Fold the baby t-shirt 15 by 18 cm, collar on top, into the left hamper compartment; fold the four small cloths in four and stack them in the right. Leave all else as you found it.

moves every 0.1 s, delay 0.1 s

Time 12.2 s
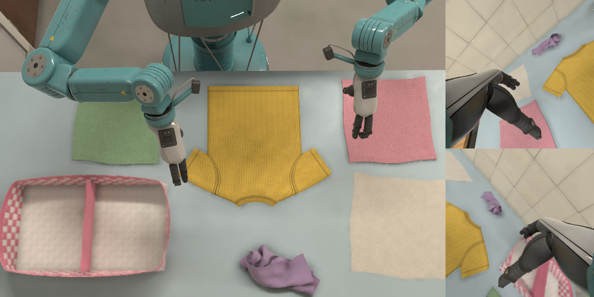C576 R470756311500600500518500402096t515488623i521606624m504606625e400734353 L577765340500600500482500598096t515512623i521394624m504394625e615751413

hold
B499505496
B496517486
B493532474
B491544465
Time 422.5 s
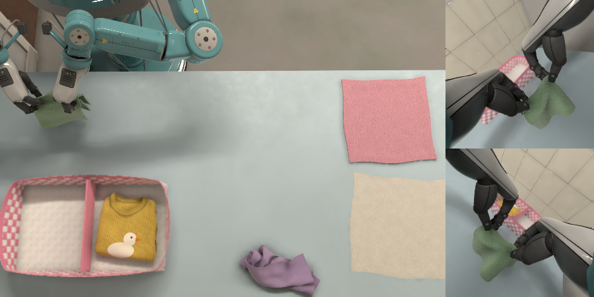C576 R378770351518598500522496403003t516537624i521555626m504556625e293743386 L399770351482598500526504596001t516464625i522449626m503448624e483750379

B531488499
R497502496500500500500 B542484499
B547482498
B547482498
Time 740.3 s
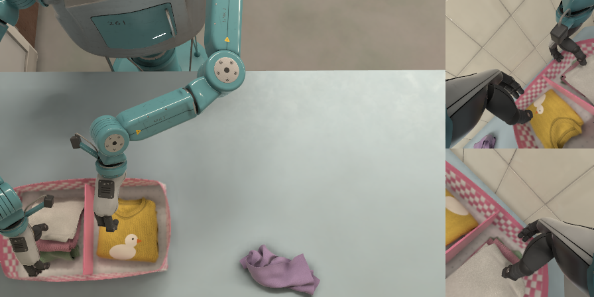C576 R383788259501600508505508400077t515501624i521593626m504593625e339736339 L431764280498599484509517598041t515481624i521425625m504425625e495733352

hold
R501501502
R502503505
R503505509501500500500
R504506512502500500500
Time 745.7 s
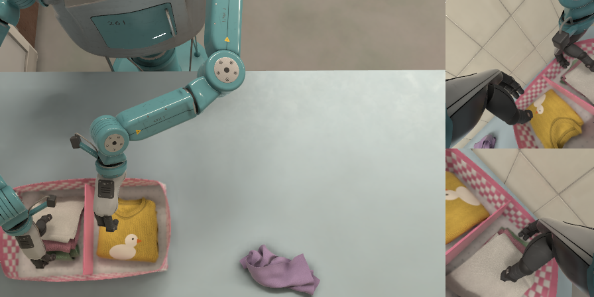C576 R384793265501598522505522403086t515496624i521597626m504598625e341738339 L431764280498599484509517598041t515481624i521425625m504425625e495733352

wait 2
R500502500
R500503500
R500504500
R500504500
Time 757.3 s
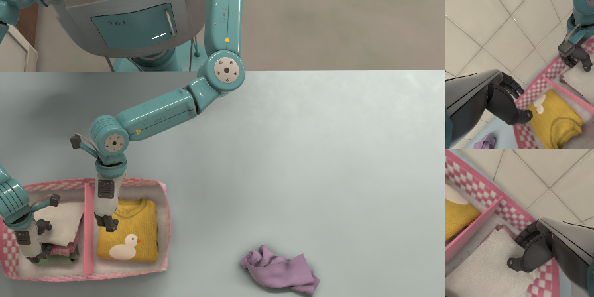C576 R382796265503599514493514401038t515520624i521573625m504573625e338741341 L431764280498599484509517598041t515481624i521425625m504425625e495733352

R500506500
R500506500
R500506500
R500507501
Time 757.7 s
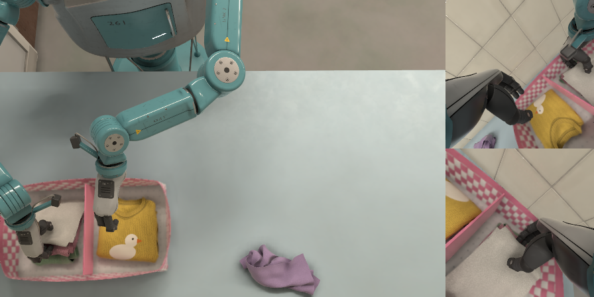C576 R382799265503599514493514401038t515520624i521573625m504573625e339742341 L431764280498599484509517598041t515481624i521425625m504425625e495733352

R500508501i500500501
R500508501
R500508501
R500508501i500501500m500501501
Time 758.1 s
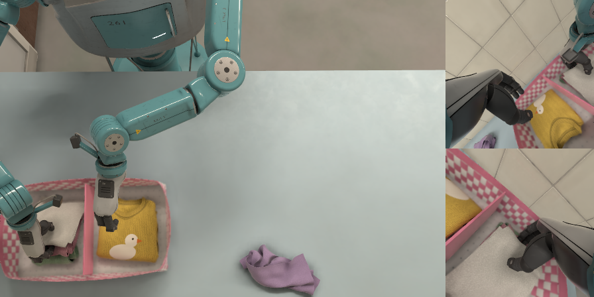C576 R382800265503599513493513401037t515520624i521573626m504573625e339742341 L431764280498599483509517598041t515481624i521425625m504425625e495733352

R500500500
hold
R500501501
hold
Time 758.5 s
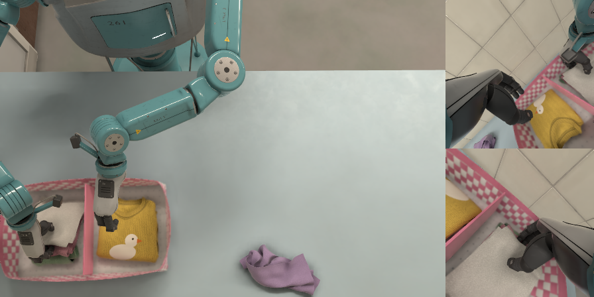C576 R382800265503599513493513401037t515520624i521573625m504573625e339742341 L431764280498599484509517598041t515481624i521425625m504425625e495733352

hold
hold
Ri500502500
hold
Rm500502501
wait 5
R499504502498501500500i500499500m500499500
R500506503495501500500t501505500i500497500m500498500
R500507503494500500500t500501500i500499500m500499500
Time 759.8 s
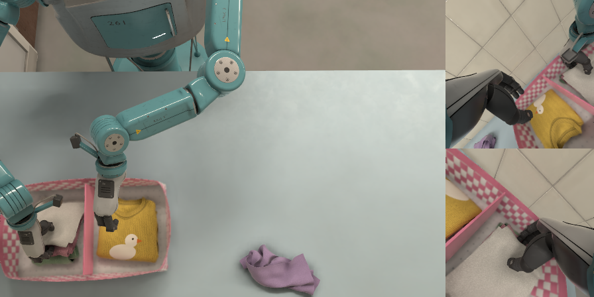C576 R382800265503599511492511401037t515520624i521573625m504573625e337743342 L431764280498599484509517598041t515481624i521425625m504425625e495733352

R500507502494500500500t500504500i500497500m500498500
Rt500499500i500499500m500501500
Ri501500500m500501500
Rt500498500i500501500
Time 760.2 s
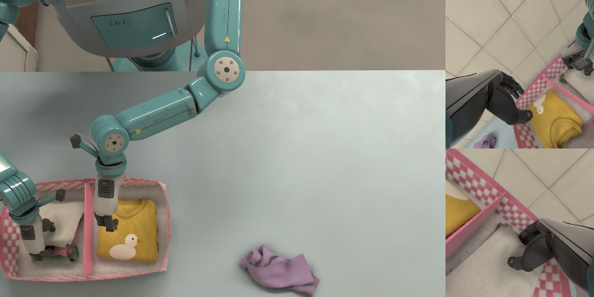C576 R382801265503600503492503400035t515522624i521572625m504572625e336744344 L431764280498599483509517598041t515481624i521425625m504425625e495733352

Rm500501501
Rt500502500i500498500m500499501
R500504500502500501500t500508500i500492500m500493501
R500504499503499501500t500503500i500497500m500498500
R500505498t501508499i500495499m500498500
R500505497502500500500t500502500i500497500m500498500
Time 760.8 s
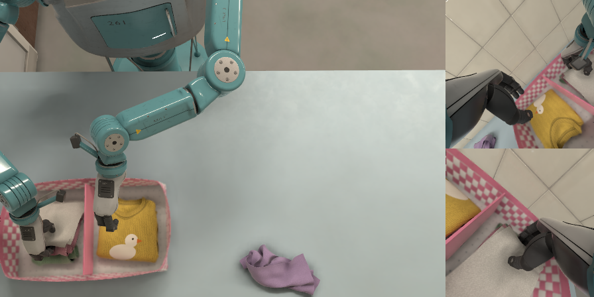C576 R382801264502600505493505400029t515524624i521568626m504568625e337744343 L431764280498599483509517598041t515481624i521425625m504425625e495733352

R500505497t500504500i500496500m500496501
R499505497t500504500i500496500
R499505497502500500500t500506500i500496500m500496501
R500505497t500506499
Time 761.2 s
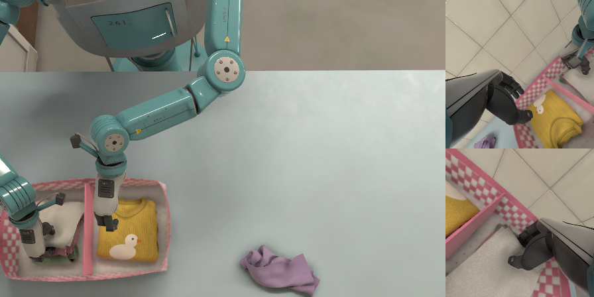C576 R382801263502600506493506400024t515525625i521564625m504564625e338744342 L431764280498599483509517598041t515481624i521425625m504425625e495733352

Ri500500501m500501500
Rt502515496i500493498m500497499
Rt503524492i499487495m500494497
Rt504526490i499485493m500492497
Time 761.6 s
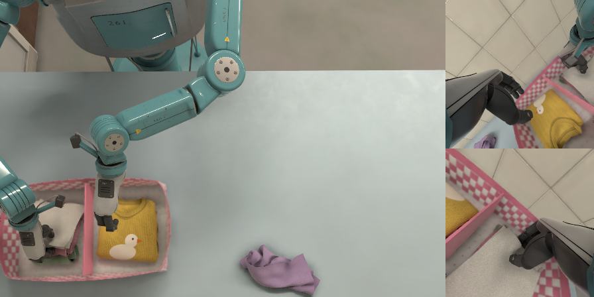C576 R382801262502600507493507401016t514530624i521560625m504561624e339744342 L431764280498599483509517598041t515481624i521425625m504425625e495733352

Rt503518493i499489495m500494498
Rt502510496i500492497m500496499
Rt502508498i500493498m500497500
Rt502506498
Rt501503500i500495499m500498500
Rt501500501i500497500m500499501
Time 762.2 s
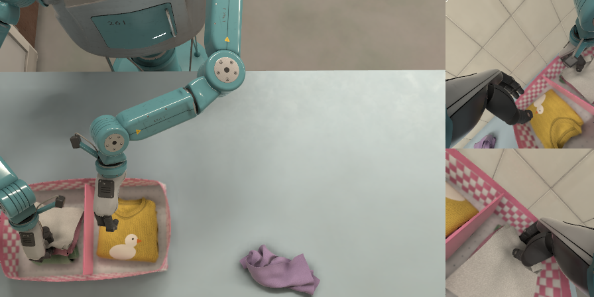C576 R382801262502600507493507400001t515541622i521556624m504557624e339744342 L431764280498599483509517598041t515481624i521425625m504425625e495733352

Rt501498501i500498500
Rt500498501i500499500
Rt500497501
Rt500496502i500501501m500500501
R499504501
R499503500501499500500
R500501499502499500500
R500499499502499500500
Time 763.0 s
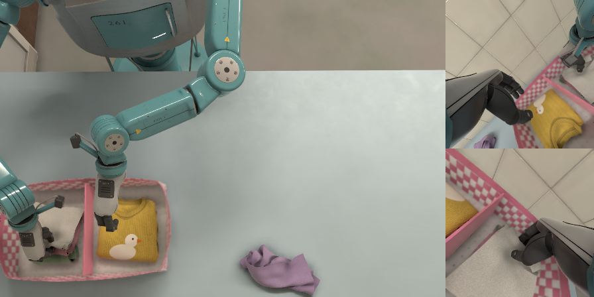C576 R382801262502600508494508400002t515538623i521555625m504556625e339743341 L431764280498599483509517598041t515481624i521425625m504425625e495733352

R500498498502499500500
R500497498502498500500
R501497498
R500498498501499499500
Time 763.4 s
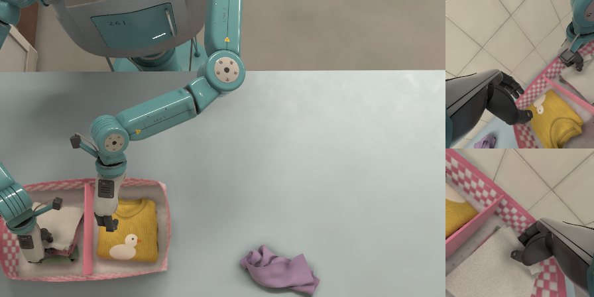C576 R382799261502599510496510401004t515537624i521555625m504556625e340742340 L431764280498599484509517598041t515481624i521425625m504425625e495733352

R500499499
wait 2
R500500499
Rt501506498i500496499m500498499
R500501498t502516494i499490496m501495498
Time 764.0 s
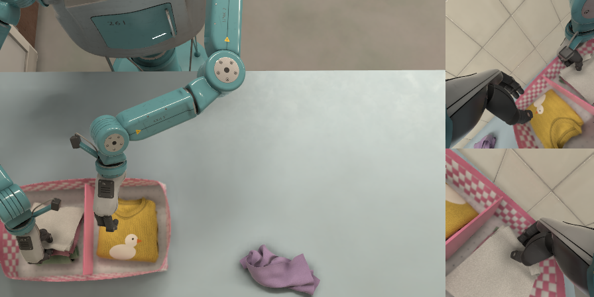C576 R382799261502599511496511401004t515536624i521556625m504556625e340742340 L431764280498599483509517598041t515481624i521425625m504425625e495733352

Rt503526489i499484493m501491496
Rt503526488i499483492
Rm500493497
Rt503526488
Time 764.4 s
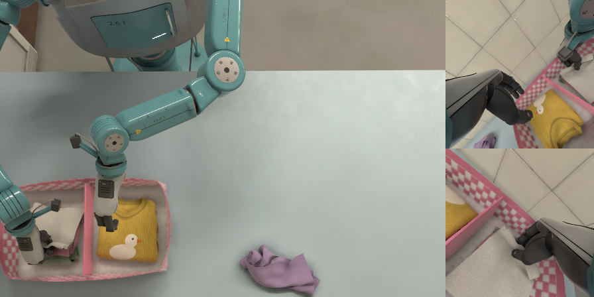C576 R382799260503599511496511401000t515541623i521554625m504552624e341742340 L431764280498599484509517598041t515481624i521425625m504425625e495733352

Ri499482492m500493497
Rt503526487m500492496
Ri499481491
Rt503527487
R500499499501500501500
R500497498i499481491
R500496497502500500500
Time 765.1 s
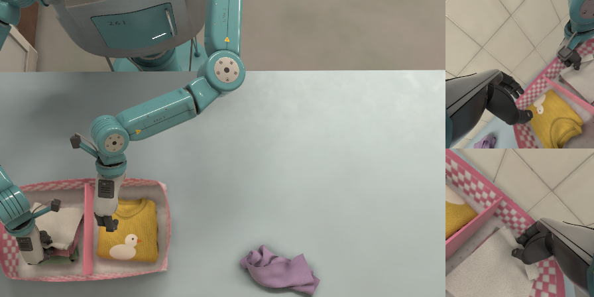C576 R382798260502599511496511401000t515541623i521554625m503552624e341742340 L431764280498599484509517598041t515481624i521425625m504425625e495733352

R500495497503500500500
R501495496503500500500
R501497495503499500500
R500497494504498500500
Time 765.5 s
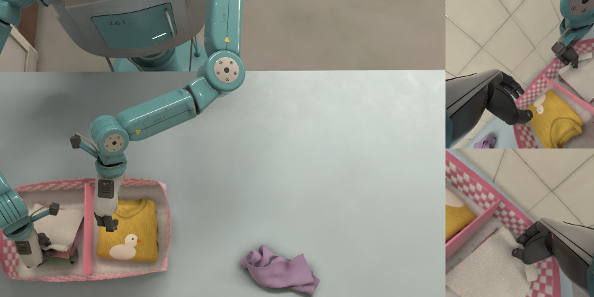C576 R382797259502599515496516401000t515541623i520554625m503551624e344741338 L431764280498599484509517598041t515481624i521425625m504425625e495733352

R500497494504498500500
R500498494503498500500
R500499496
hold
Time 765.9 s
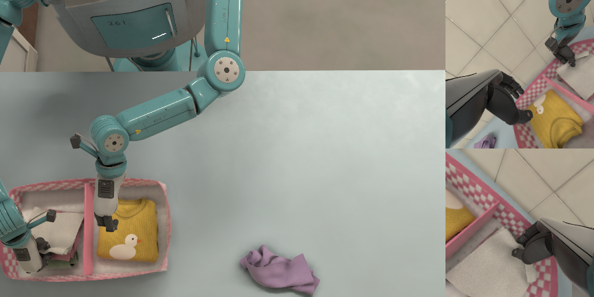C576 R382796257501598521499521402000t515541623i520554625m503551624e348740335 L431764280498599484509517598041t515481624i521425625m504425625e495733352

R500500500500500500500
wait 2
R501501499
R500503498498500500500
R500504498
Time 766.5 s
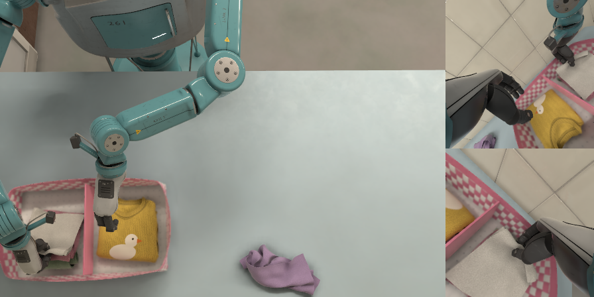C576 R382796256501598520500520402000t515541623i520554625m503551624e348740335 L431764280498599484509517598041t515481624i521425625m504425625e495733352

R500503498498500500500
R500502499
hold
hold
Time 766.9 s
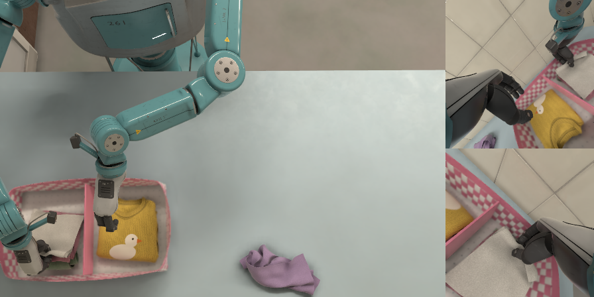C576 R382797256501598518500518402000t515541623i520554625m503551624e348740336 L431764280498599484509517598041t515481624i521425625m504425625e495733352

hold
R500500499499500500500t503523489i499483492m501495497
R500500499498500499500t501508496i500496497m501504500
R500500498497500499500t500490500i500510500m501514501
R499499498496500500500t499483502i499515501m500514501
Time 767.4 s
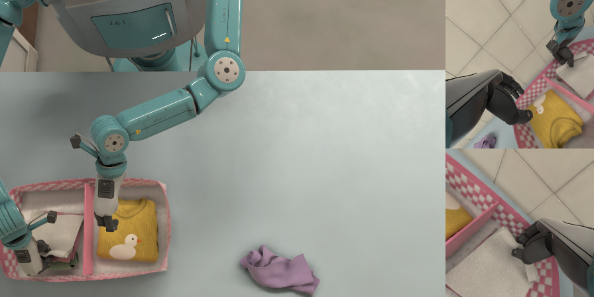C576 R382797255502599516500516401000t516541623i522555625m504554624e347741336 L431764280498599484509517598041t515481624i521425625m504425625e495733352

R499499499496500500500t500480502i499516501m500514501
R500499500496500500500t500489502i500509501m500507501
R500496500495500500500t500497500i500502500
R499493500495500500500
